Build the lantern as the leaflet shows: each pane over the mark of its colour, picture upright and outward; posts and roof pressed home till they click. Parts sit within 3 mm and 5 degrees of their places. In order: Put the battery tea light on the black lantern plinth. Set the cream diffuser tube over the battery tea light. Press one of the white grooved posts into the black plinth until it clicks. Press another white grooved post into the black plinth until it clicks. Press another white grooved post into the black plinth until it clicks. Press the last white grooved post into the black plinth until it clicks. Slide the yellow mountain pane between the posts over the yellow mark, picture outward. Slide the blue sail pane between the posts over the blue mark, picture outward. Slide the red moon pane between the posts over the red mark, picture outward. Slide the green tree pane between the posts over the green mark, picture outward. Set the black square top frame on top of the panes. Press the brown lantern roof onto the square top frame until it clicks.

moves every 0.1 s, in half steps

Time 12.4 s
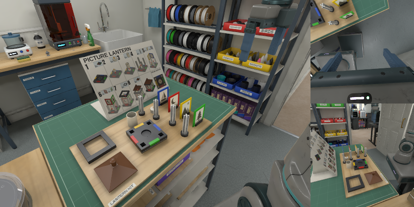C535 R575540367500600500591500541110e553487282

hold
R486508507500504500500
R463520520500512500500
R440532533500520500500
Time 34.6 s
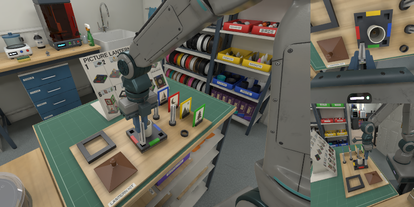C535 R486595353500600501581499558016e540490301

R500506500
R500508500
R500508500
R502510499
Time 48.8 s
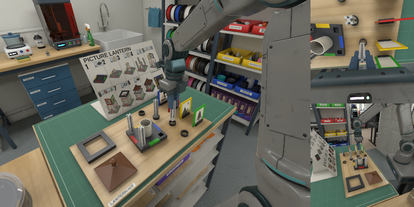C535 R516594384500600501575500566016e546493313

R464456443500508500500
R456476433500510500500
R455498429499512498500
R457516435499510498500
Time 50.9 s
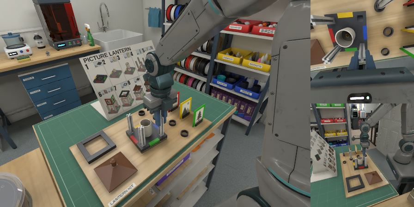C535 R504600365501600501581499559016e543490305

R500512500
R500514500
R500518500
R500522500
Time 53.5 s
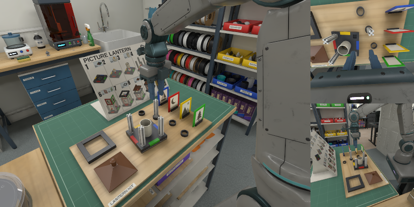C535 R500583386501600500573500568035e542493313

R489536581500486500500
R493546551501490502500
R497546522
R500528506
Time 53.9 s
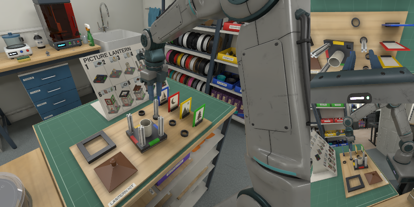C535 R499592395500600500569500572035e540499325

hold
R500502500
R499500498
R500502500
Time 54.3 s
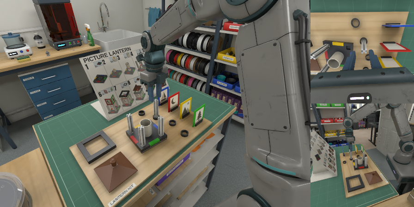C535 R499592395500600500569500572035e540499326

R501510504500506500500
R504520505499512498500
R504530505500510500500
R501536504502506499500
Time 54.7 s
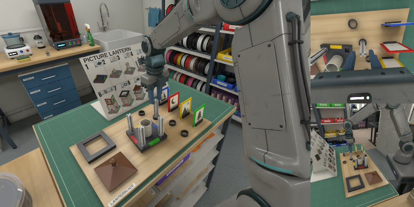C535 R500597396500600500574500568035e539501327

R501534502
R500526500500502500500
R500516500
R502510499
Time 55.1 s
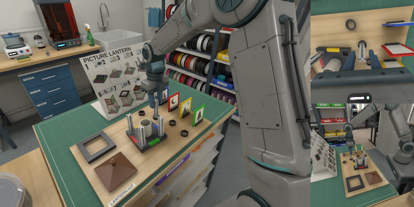C535 R500602397501600501574499567035e538502329

R500506500
hold
hold
R500500500500500500466
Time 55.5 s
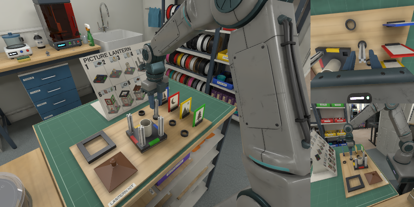C535 R500603397501600501574499567034e538502330

hold
hold
hold
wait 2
R499476498
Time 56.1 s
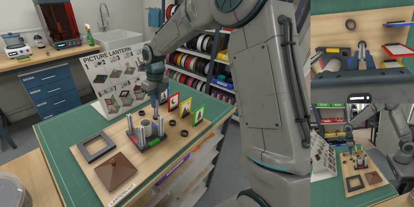C535 R500602397501600500574499567016e538502330

R496452495
R487440477500504500500
R478446457500510500500
R467466440500516500500
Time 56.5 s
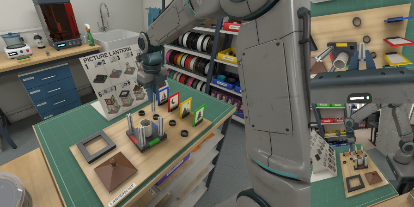C535 R496591390500600501578499563016e539498323

R465492432500516500500
R474520452500510500500
R487534477500506500500
R498526494
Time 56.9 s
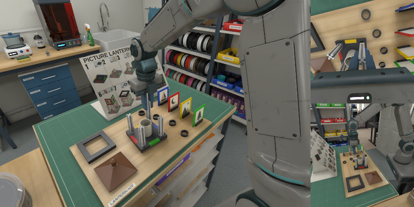C535 R492595382501600501582499557016e537496318

R499510498
hold
hold
hold
R500502500
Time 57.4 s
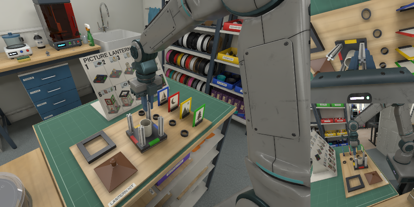C535 R492595382500600501582499557016e537496318

R499506498
R499510498
R500510500
R500510500
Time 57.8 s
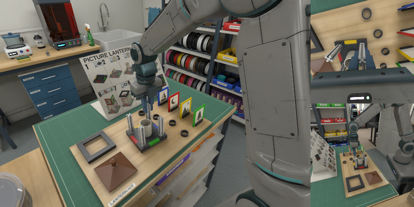C535 R492597382500600501582499557016e537496319

R500510500
R502510499
R502512499
R500512500
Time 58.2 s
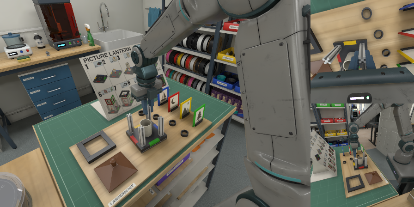C535 R492600382500600501582499557016e536497319

R499512498
R501512497
R502514499498500501500
R500520500
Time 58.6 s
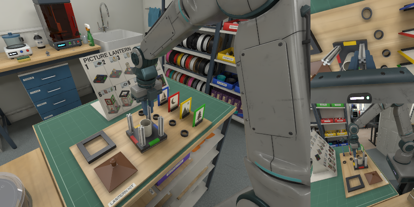C535 R492601382500600501582499557016e536497320

R499524498
R500500500
R500500500
hold
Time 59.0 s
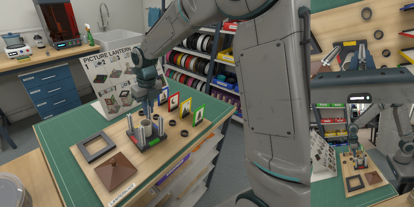C535 R492601382500600501582499557016e536497320

hold
hold
hold
R499500498500500500513
R499500496
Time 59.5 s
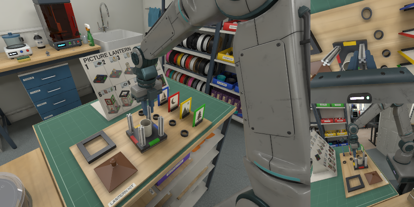C535 R492601382500600501582499557029e536497320

hold
R502500499
hold
hold
hold
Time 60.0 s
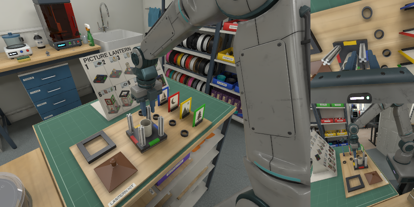C535 R492601381500600501582499557029e536497320

R500474500
R501444502
R503420503500494500500
R513414506499484498500
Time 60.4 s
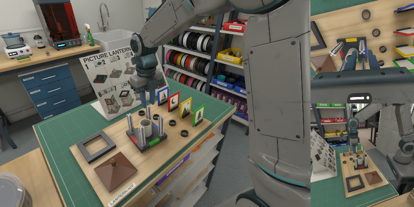C535 R492588382500600501580499560029e538495316

R535430515499458498500
R558456526500434500496
R573486531498420501500
R574504533500416500500
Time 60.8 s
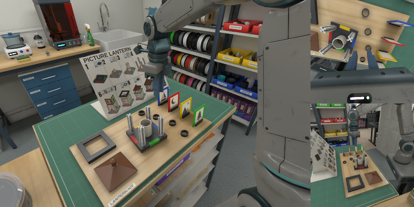C535 R505580387500600501543499590025e543493313

R573516531499414498500
R573520531499412498500
R574524533500412500500
R576526532500414500500
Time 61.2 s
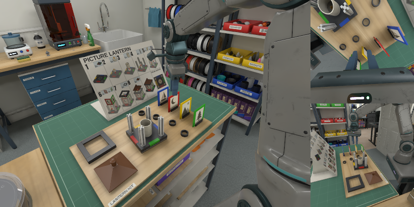C535 R520585394500600500481500598025e549494317

R575532530502414499500
R570540528502420499500
R550544520500442500500
R526544512500468500500
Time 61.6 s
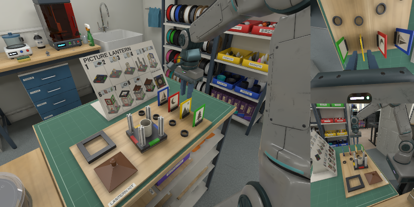C535 R533593399500600500437500577025e556497322

R508528504502486499500
hold
hold
hold
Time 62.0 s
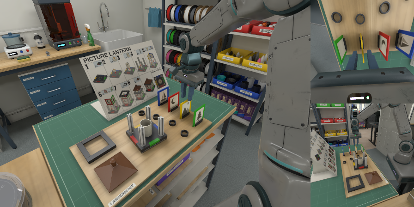C535 R533596399501600501434499575025e556498324

R501516502
R502530499
R502536499
R500530500
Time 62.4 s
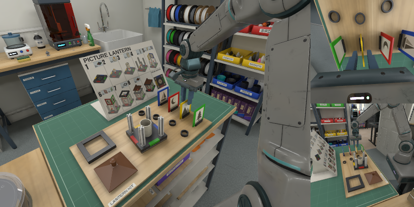C535 R533602399501600501434499575025e557499326

R500522500
R500514500
hold
hold
hold
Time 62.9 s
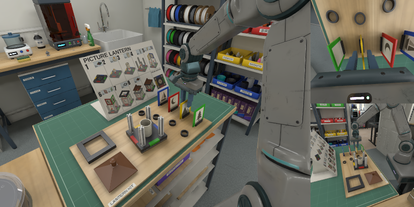C535 R533604399501600501434499575025e557500327

R500500500500500500476
hold
hold
hold
hold
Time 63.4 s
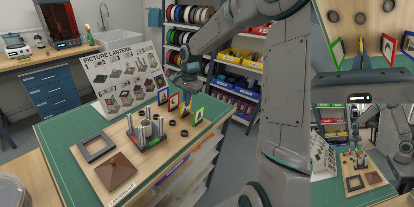C535 R534604399501600501434500575003e557500327

hold
R498470501501502502500
R496440499501510502500
R479426490500540500500
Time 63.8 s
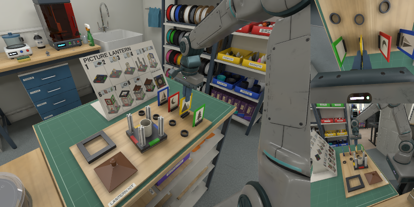C535 R533596399500600501439499579003e556498325

R462432482499572498500
R449448478499588498500
R449462476500594500500
R449472476498596501500
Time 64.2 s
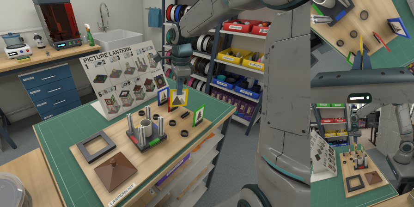C535 R522586394501600501499499600003e550495317

R449474476498596501500
R449474476500596500500
R450474474500596500500
R448474474498596501500
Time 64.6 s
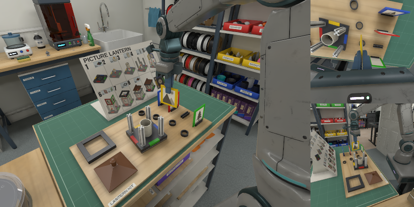C535 R511580389501600500564499577003e545493313

R447474477498596501500
R449474478500596500500
R449474476500596500500
R448474474500596500500
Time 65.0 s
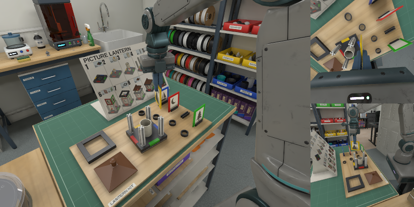C535 R500575384500600499599500517003e541492310

R449474476500596500500
R449476476501596502500
R449478476501596502500
R447484477500596500500
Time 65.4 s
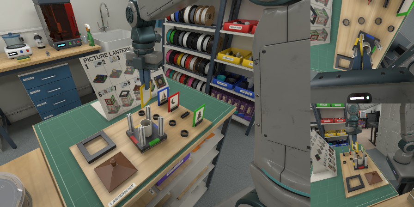C535 R489570378499600500586501449003e537492307

R449496478500590500500
R464522483500566500500
R481538490500538500500
R494530496500518500500
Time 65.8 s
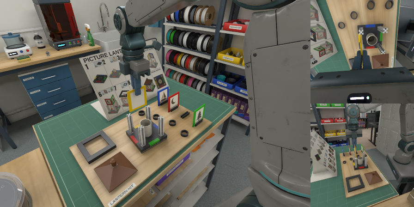C535 R483575375500600500558500419003e534493307

hold
hold
hold
hold
R503504501e506500506
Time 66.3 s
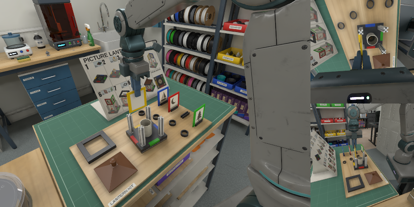C535 R483575375499600500557501418003e533493307

R503506503
R503508503
R500508500
R499510498
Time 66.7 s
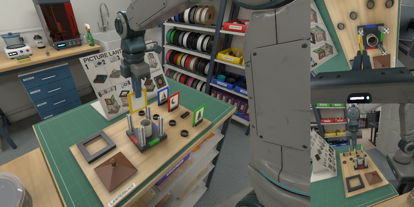C535 R483577376499600500557501418003e534493308

R500510500
R500508500
hold
hold
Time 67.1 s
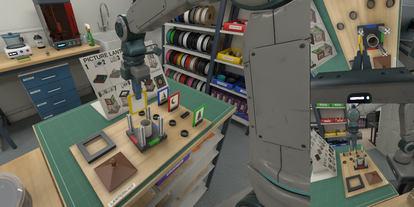C535 R483578376499600500557501418003e534493309

hold
R500524500
R500550500
R500566500
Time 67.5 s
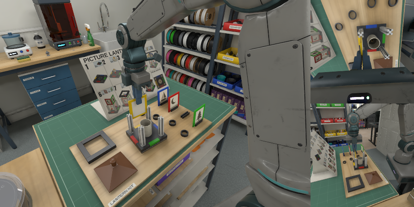C535 R483585376499600500557501418003e533494310

R501566497
R501560497
R501550497
R501532497
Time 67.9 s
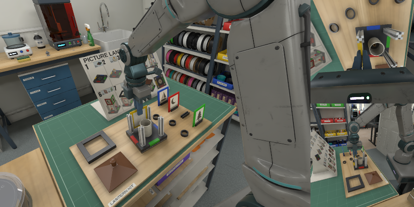C535 R483597376499600501558501418003e530496314

R501516497
R501506497
hold
hold
hold
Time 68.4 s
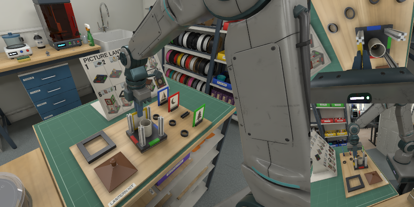C535 R483598376499600501557501418003e530496315

R501500497500500500516
hold
hold
R501498502
hold
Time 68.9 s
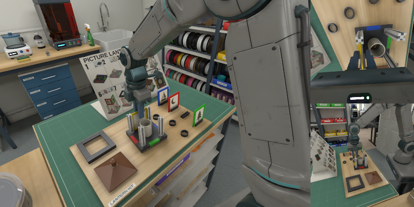C535 R483598376499600501558501418019e530496315

hold
hold
R500470500
R503440508
R515426531500498500500
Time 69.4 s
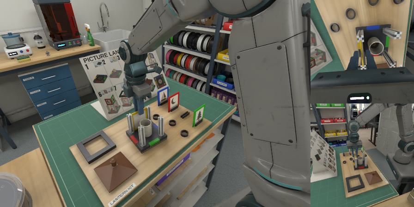C535 R483594376499600501558501418019e531495313

R529434557500496500505
R542460580499496498500
R549486593499494498500
R551504599500492500500
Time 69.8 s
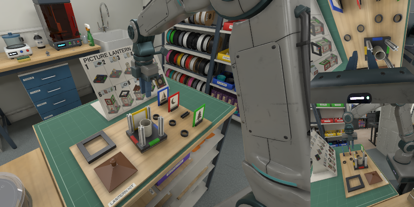C535 R491583391500600500560500420024e533497319

R553510600500492500500
R553512598500494500500
R551516599500494500500
R549524595502494499500
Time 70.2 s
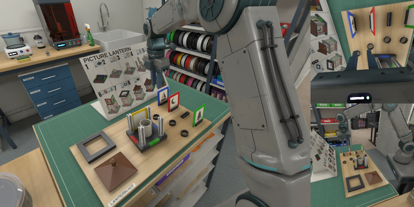C535 R502585412500600500564500423024e533505333

R547534587502494499500
R533544560
R515548531
R503532509
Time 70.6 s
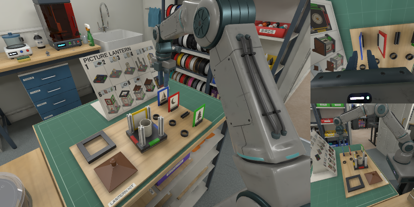C535 R509593425500600500566500425024e534514344

hold
hold
hold
R499514498500498500500
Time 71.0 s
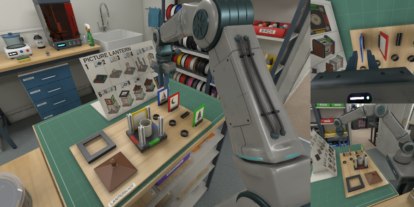C535 R509595426500600500566500425024e534515344

R500530500
R500536500
R500532500
R499522498
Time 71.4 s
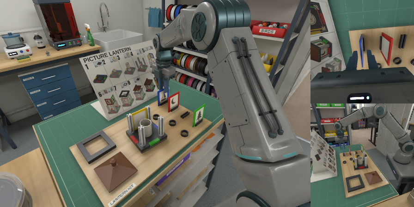C535 R509602426500600500567500426024e534516346

R500514500
hold
hold
hold
R499498498500500500476
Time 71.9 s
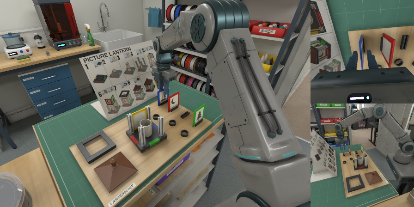C535 R509604426500600500567500426024e533517346

hold
R500500500
hold
hold
hold
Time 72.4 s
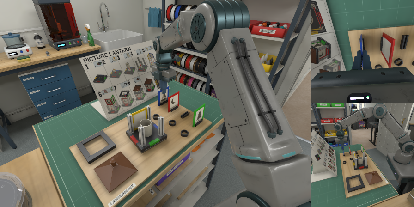C535 R509603426500600500567500426003e533517346

R500470500
R499438496500496500500e511480483
R496414476500482500500e516466469
R492412454500464500500
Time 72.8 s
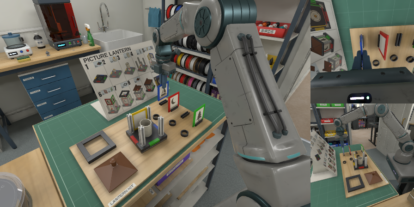C535 R509593424500600500571500430003e535513343

R483422430500446500500
R479438412500432500500
R479452401500422500500
R479460397497418499500
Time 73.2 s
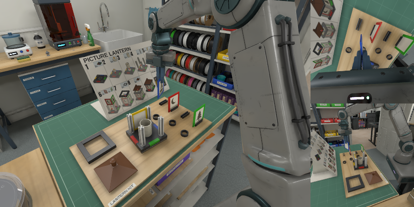C535 R505579407500600501595501470003e539501327

R477464396497418499500
R475466396497418499500
R476470394500416500500
R478480397500420500500
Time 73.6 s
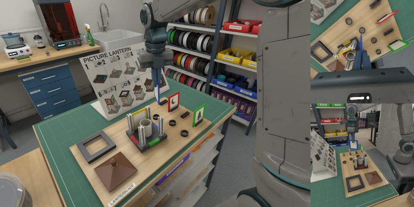C535 R501572387500600501598499522003e543492310

R485504424497440499500
R491526457497464499500
R496524482498484501500
hold
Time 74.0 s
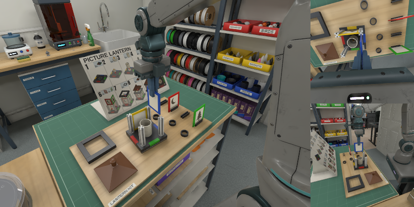C535 R498575373500600500582499558003e544490303

hold
hold
hold
hold
R500504500
